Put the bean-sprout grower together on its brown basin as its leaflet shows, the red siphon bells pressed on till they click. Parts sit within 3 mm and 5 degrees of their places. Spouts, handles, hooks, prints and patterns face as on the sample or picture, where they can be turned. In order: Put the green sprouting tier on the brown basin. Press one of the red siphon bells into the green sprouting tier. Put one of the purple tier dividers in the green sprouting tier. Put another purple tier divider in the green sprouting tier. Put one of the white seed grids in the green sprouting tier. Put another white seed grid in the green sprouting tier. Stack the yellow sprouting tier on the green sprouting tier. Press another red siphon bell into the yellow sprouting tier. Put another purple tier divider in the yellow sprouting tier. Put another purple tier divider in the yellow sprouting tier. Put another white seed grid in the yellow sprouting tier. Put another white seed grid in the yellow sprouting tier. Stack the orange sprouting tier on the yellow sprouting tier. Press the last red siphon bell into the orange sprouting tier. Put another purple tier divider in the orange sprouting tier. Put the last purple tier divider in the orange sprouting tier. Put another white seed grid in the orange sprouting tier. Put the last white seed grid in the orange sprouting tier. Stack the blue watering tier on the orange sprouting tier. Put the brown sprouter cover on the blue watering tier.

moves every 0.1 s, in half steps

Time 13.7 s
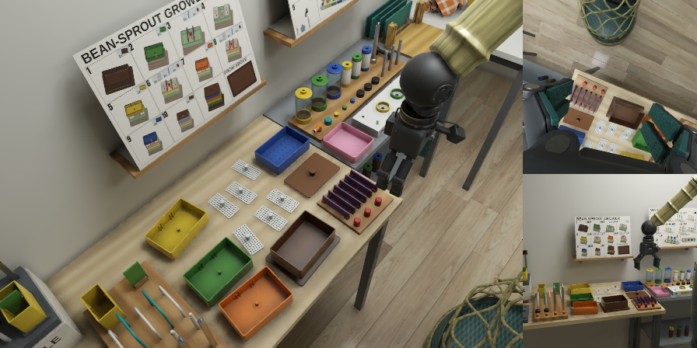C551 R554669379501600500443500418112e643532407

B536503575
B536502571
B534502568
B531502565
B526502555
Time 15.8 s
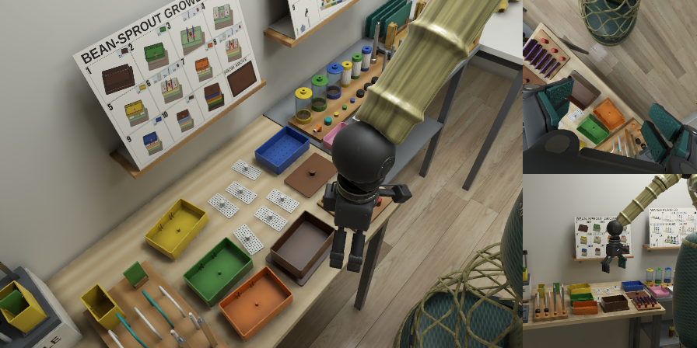C551 R525667343500600500476500403112e597531400

R467516511500490500500
R448540517500484500500
R436556522500476500500
R429564523500472500500
R427566525500468502500
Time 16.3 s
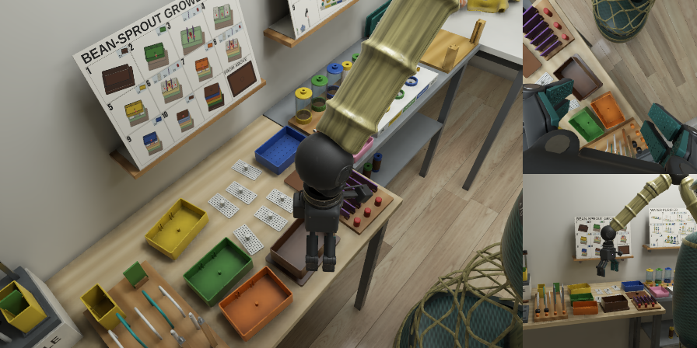C551 R511678348501600500493500400112e581541404

R427564525500466502500e423560531
R431562524500466502500e427564533
R433560524500466502500
R433560524500464502500
R434558522500464502500
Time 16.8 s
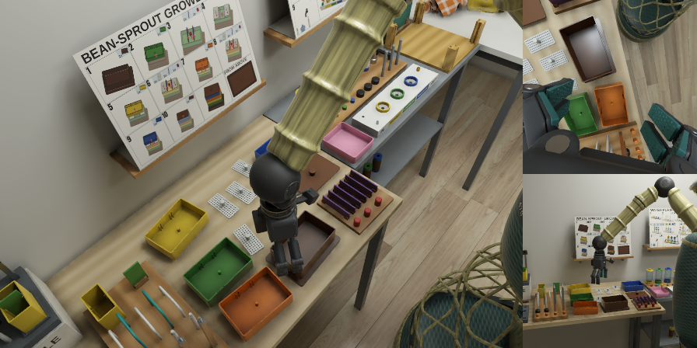C551 R492695354501600500526500404112e561558412

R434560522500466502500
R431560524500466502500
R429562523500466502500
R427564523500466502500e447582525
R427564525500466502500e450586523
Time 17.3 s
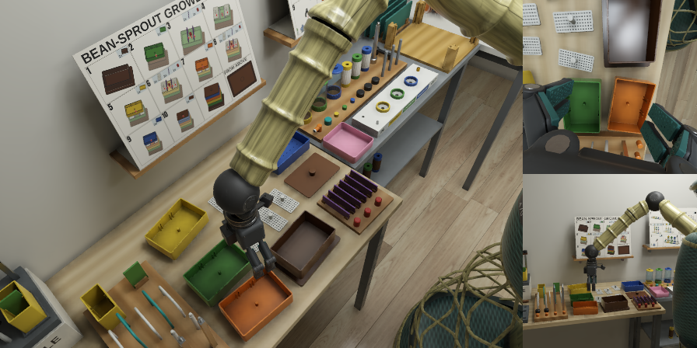C551 R473712360501600500556499417112e546579419

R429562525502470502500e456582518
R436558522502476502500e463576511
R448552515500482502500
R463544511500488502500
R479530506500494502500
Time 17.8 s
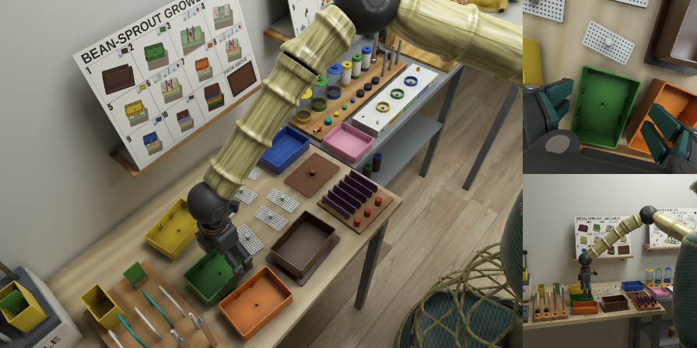C551 R458727366501600500572499431112e536599422

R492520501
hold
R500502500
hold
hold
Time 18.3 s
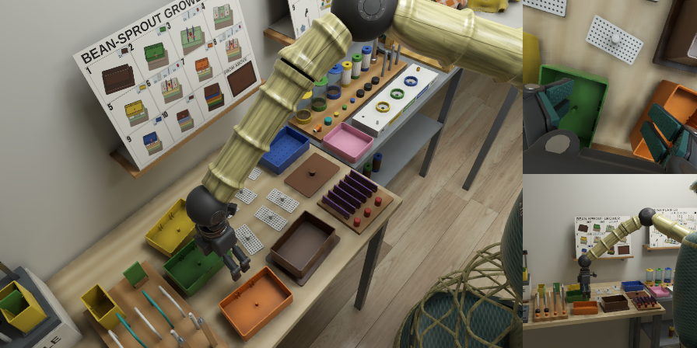C551 R457730366501600500572499431112e536601422

hold
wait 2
R493500505500498500500
R487498513
R476498524502500502500
R467498531504500502500
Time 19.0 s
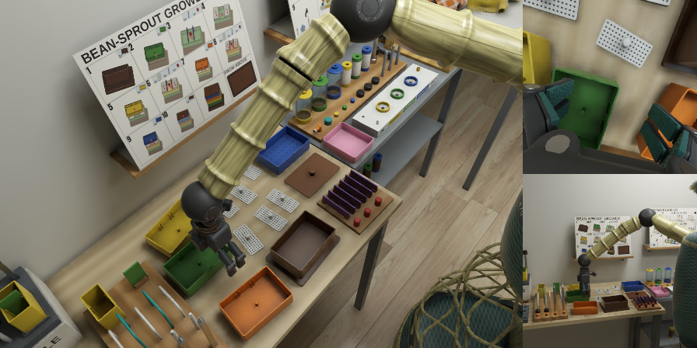C551 R452729370500600501573501432112e535602423

R465498531
R469500529502500502500
R480498522
R489498513
hold
